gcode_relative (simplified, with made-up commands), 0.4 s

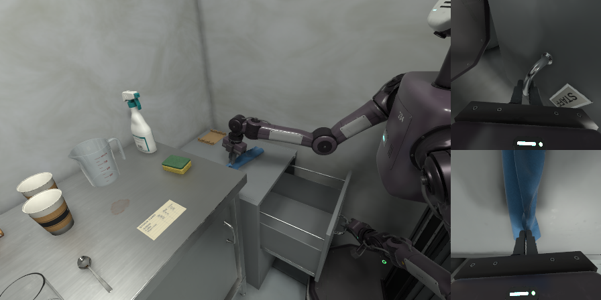R 688 -146 768, 19 7 -98, -94 30 -16, 2. L 146 -122 526, 45 -68 -58, 69 -15 71, 12. Base. Camera 329 652 1401, 37 -76 -54, -92 -38 -9

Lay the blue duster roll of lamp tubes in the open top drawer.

T1 G91 G1 X31.8 Y-0.9 Z-16.1 A1.7 B-2.7 C-2.5 S4.1
T2 G91 G1 X0.0 Y0.0 Z0.0 A0.0 B0.0 C0.0 S0.0
